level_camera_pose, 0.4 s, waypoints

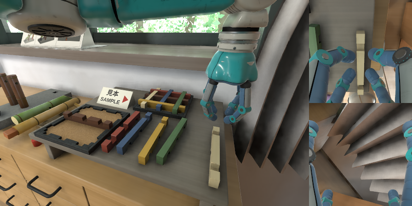R 344 136 200, 5 59 80, 99 4 -9, 126, tips 0 -73 123, 72 0 123, 0 72 123, -72 0 123. L 138 156 268, 0 100 1, 92 0 40, 27, tips 0 23 122, 18 0 121, 0 -18 121, -18 0 121. Base. Camera 316, 0 44 90, 100 0 0
R586534300505559580599504491126t500500500i500500500m500500500r500500500 L535539317500600501592500540027t500500500i500500500m500500500r500500500 B500500500

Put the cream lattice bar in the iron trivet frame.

L535540317500600501592499540036t500502501i507500502m500493502r494500502
